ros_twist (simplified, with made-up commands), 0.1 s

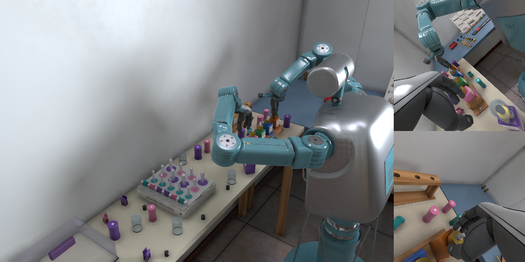R 477 -236 917, 0 0 -100, 39 -92 0, 27, tips 15 26 124, 24 68 125, 6 67 125. L 457 107 998, 0 0 -100, -1 100 0, 36, tips 15 -21 124, 24 -72 126, 6 -72 125. Base. Camera -222 1298 1784, 53 -68 -50, -79 -61 -2

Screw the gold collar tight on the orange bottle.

right_twist: {linear: {x: -0.007, y: 0.005, z: -0.006}, angular: {x: 0.00, y: 0.02, z: 2.03}}
right_gripper: {position: 0.037}
right_thumb: {thumb_x: 0.000, thumb_y: 0.000, thumb_z: 0.000}
right_index: {index_x: 0.000, index_y: 0.000, index_z: 0.000}
right_middle: {middle_x: 0.000, middle_y: 0.000, middle_z: 0.000}
left_twist: {linear: {x: 0.000, y: 0.000, z: 0.000}, angular: {x: 0.00, y: 0.00, z: 0.00}}
left_gripper: {position: 0.036}
left_thumb: {thumb_x: 0.000, thumb_y: 0.000, thumb_z: 0.000}
left_index: {index_x: 0.000, index_y: 0.000, index_z: 0.000}
left_middle: {middle_x: 0.000, middle_y: 0.000, middle_z: 0.000}
cmd_vel: {linear: {x: 0.000, y: 0.000}, angular: {z: 0.00}}
